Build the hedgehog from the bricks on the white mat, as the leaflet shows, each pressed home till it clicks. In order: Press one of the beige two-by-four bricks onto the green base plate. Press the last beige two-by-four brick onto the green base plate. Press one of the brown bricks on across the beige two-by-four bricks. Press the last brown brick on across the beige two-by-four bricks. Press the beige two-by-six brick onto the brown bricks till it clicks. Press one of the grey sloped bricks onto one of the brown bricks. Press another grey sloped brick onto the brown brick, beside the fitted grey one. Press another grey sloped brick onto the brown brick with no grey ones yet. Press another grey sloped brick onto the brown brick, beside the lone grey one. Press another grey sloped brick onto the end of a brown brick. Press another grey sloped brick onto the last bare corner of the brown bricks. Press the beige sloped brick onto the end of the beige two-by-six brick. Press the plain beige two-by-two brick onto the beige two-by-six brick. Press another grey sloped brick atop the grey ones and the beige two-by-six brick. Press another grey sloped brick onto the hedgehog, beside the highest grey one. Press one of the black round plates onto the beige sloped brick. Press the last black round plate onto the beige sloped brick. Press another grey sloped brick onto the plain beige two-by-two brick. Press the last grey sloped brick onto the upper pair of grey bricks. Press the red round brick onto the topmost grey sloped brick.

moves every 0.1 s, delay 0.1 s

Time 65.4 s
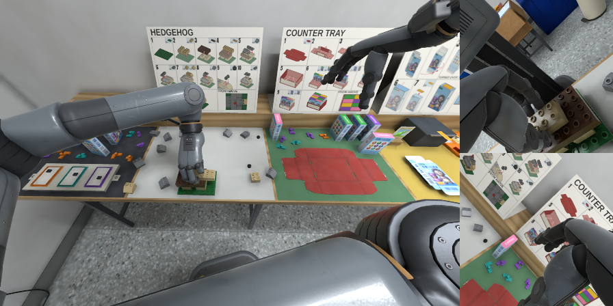C551 R571547340500600500474500597096t517487622i529606623m506607625r482607621e620526244 L473605316509600497502502600031t516479623i526431624m506430625r486457556e405545287 E486551

L500489512501501504500t501507500i501491501m500491500r500501505
L501496516501501505500r500501505
L501502515501500505500r500501505
L501505512501500504500r500501505
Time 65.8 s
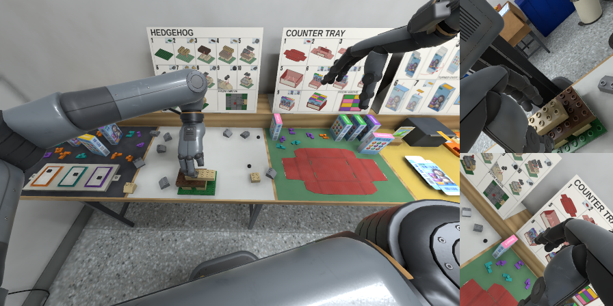C551 R571547340500600500474500597096t517487622i529606623m506607625r482607621e620527244 L473601322503600499503501600049t517486623i526421625m506420625r487459562e410544290 E486551

L500506506e507498504
L499506502
L500506500
L500507499
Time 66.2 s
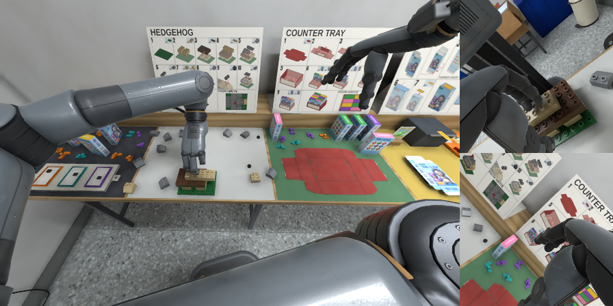C551 R571547340500600500474500597096t517487622i529606623m506607625r482607621e620527244 L472603324501600499503501600049t517487623i526421625m506420625r487459566e412543291 E486551

L500507499
L500507500i500499500
L500510500i500498500
L500512500
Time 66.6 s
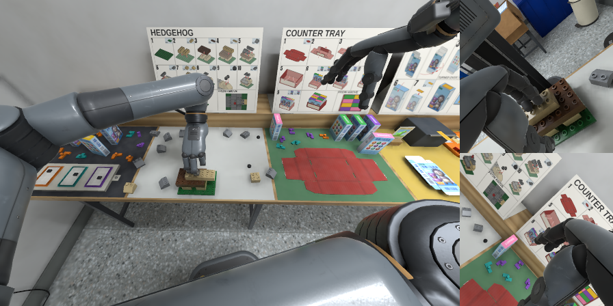C551 R571547340500600500474499597096t517487622i529606623m506607625r482607621e620527245 L473605324501600499503501600048t517487623i526422624m506421624r487459566e412544292 E486551

hold
L500511500i500497500
Li500496501m500498502
Lm500497502
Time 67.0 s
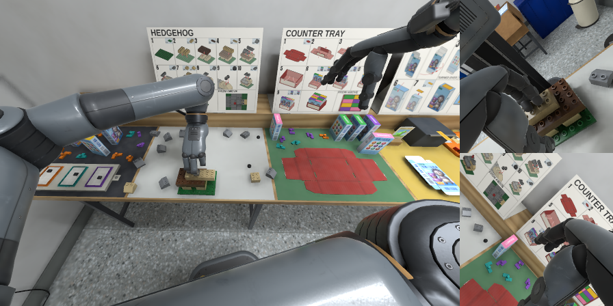C551 R571547340500600500474499597096t517487622i529606623m506607625r482607621e620527245 L473605324501600498504502600048t517487623i526423624m506422623r487459566e413545292 E486551

Li500495501
hold
Li501494501m500496503
L500511500
L500510500
L500505500i501493501
L500499500m500496503
L500494499502500501500e498490498
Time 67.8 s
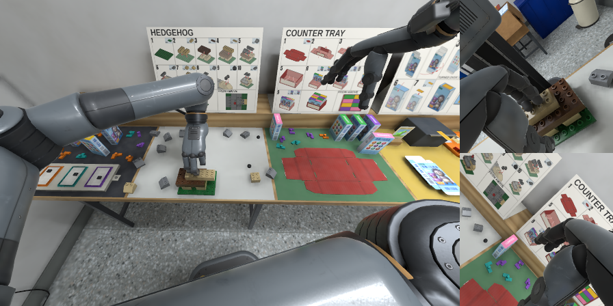C551 R571547340500600500474500597096t517487622i529606623m506607625r482607621e620527244 L473604324501600498503502600050t517487623i527420625m506420626r487459566e413544292 E486551

L500490498m500497501e499487499
L500487499i500498499m500501499e499486498
L500488500i500503499m500502498e501486499
L500487500i500504499m500503498e501488499
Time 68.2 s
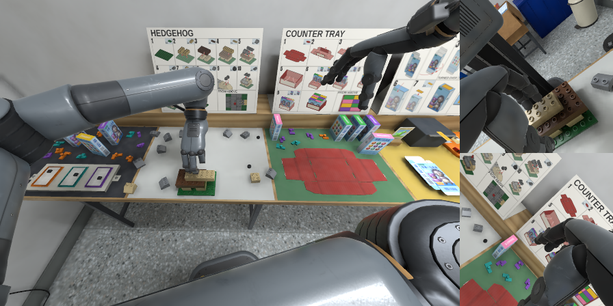C551 R571548340500600500474500597096t517487622i529606623m506607625r482607621e620527245 L473600324500600499503501600052t517487623i527417625m506419626r487459566e413539291 E486551

L500485501i500504500
L500487500
L500490500
L500495500
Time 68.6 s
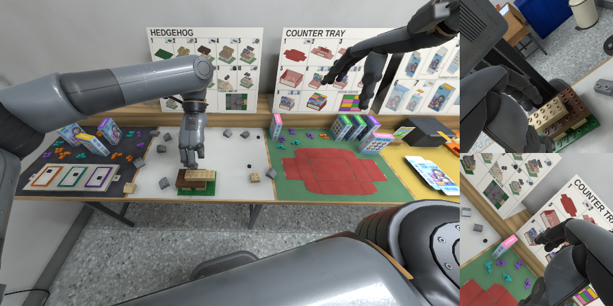C551 R571548340500600500474500597096t517487622i529606623m506607625r482607621e620527244 L473595324500600500503500600049t517487623i527420625m506420625r487459566e413536291 E486551

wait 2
Li500499500m500501500
Lt500506501i501492501m500509497
Lt500515501i501486501m500526481
Lt500522499i502479499m500532463
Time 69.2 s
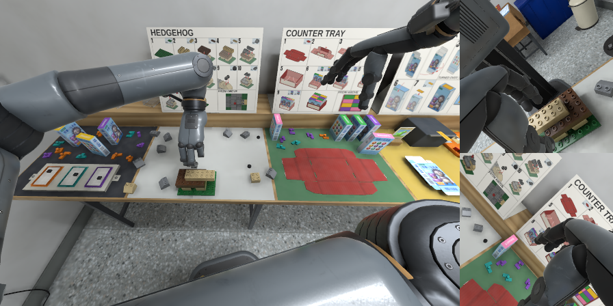C551 R571548340500600500474500597096t517487622i529606623m506607625r482607621e620527244 L473594324500600499503501600050t517488624i527418625m506423624r487459566e413536291 E486551

Lt500520498i502482498m500524458
Lm500510470
Lm500501488
Lm500501495
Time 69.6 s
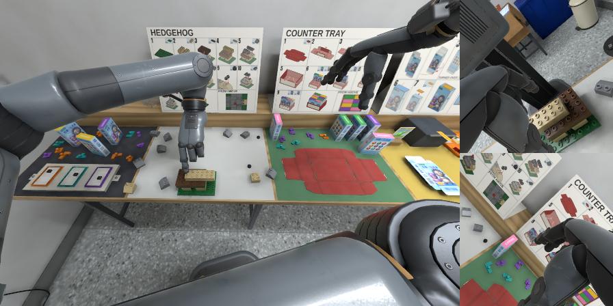C551 R571548340500600500474500597096t517487622i529606623m506607625r482607621e620527244 L473594324500600499503501600070t517512622i529395624m506455578r487459566e413536291 E486551

hold
Lt500501500
hold
hold
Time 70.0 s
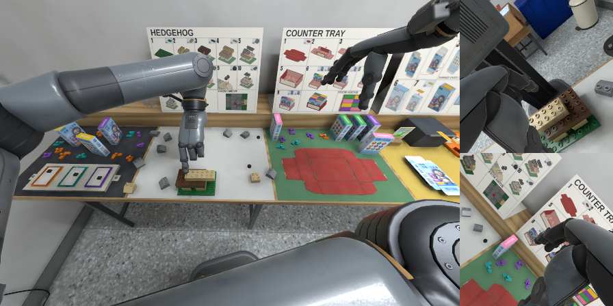C551 R571548340500600500474500597096t517487622i529606623m506607625r482607621e620527244 L473594324500600499503501600071t517513622i529395624m506456575r487459566e413536291 E486551

Le499504500
Le497517501
Le496524500
L499501499e496527499
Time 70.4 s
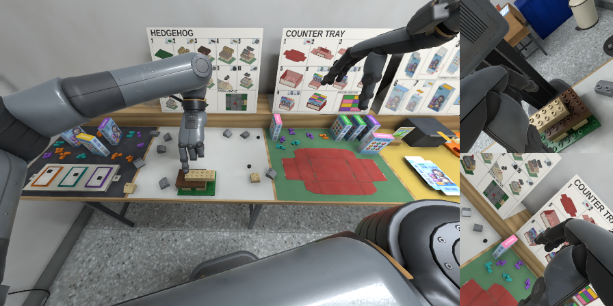C551 R571548340500600500474500597096t517487622i529606623m506607625r482607621e620527244 L473594324500600499503501600071t517513622i529395624m506456575r487459566e412539291 E486551

L501501502500499500500t500496501i499503501e500523502
L507500509500495499500t500491502i499509501e507508505
L514500516499489499500t500489502i499511501e514499507
L519500522499479498500t500488500i499511500e514501506
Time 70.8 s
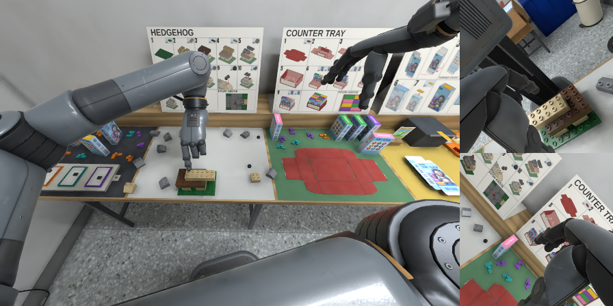C551 R571547340500600500474500597096t517487622i529606623m506607625r482607621e620526245 L475594327501600499498501600061t517507623i528402625m506456575r487459566e413547292 E486551

L521501525500471496500t500488495i499511494e508502504
L522501526501465495500t500490491i499512489e502502501
L522500527502462495500t500488485i499512485e496502499
L522501526502461495500t500489488i499510489e493503497
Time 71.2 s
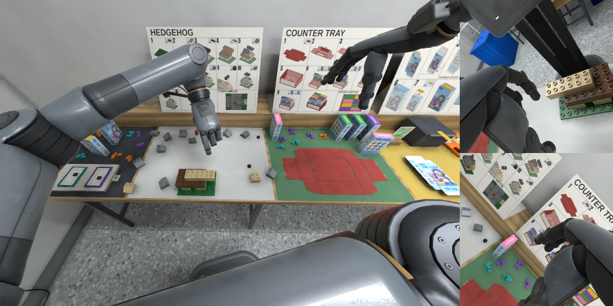C551 R571548340500600500474500597096t517487622i529606623m506607625r482607621e620527244 L484594338506600501454502589038t517492618i527418617m506456575r487459566e417547294 E486551

L522501526503461495500t500497500i500502500m500500499e489503495
L522502526504461496500t500501499i500498499m500500499e487502494
L522502525505461496500t500498498i500501499m500499500e487498494
L522502524505461496500t500498495m500500501
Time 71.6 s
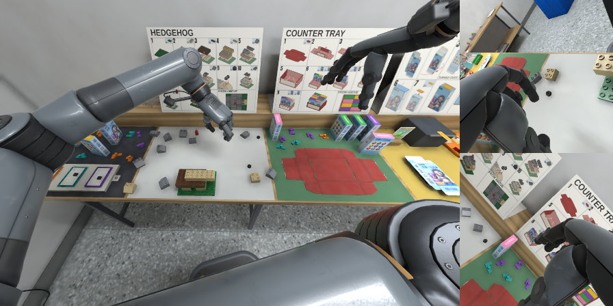C551 R571547340500600500474500597096t517487622i529606623m506607625r482607621e620527244 L496595351508599511409503542029t517485610i527423610m506456574r487459566e414548292 E486551

L522502524505461497500t500497497
L523503525506461498500t501495498i500505498m500500499
L523504524506462498500t500499500i500500499m500500499
L522504522506464499500i500500499
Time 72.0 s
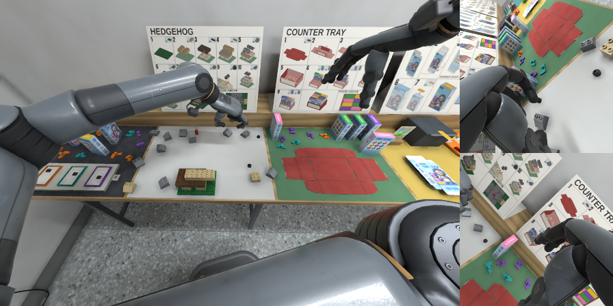C551 R571547340500600500474500597096t517487622i529606623m506607625r482607621e620526245 L505596362500598520401503485022t517481607i526427608m506456574r487459566e414542292 E486551

L522506521506465500500i500498501m500500501e518495508
L523510521506463500500e525511511
L523514522506463500500
L521520522505467501500
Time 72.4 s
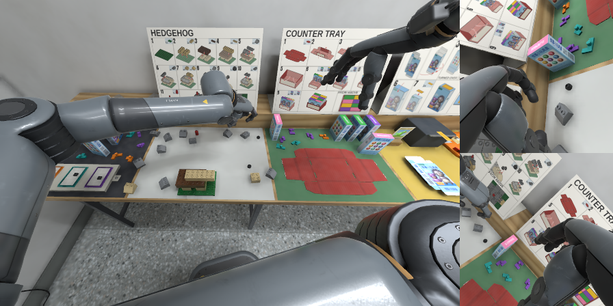C551 R571548340500600500474500597096t517487622i529606623m506607625r482607621e620527245 L514601372487596523423505437025t517482608i527425609m506456575r487459566e425545297 E486551

L518525519504473502500
L511525511503484501500
L505521504502494500500
L500512501
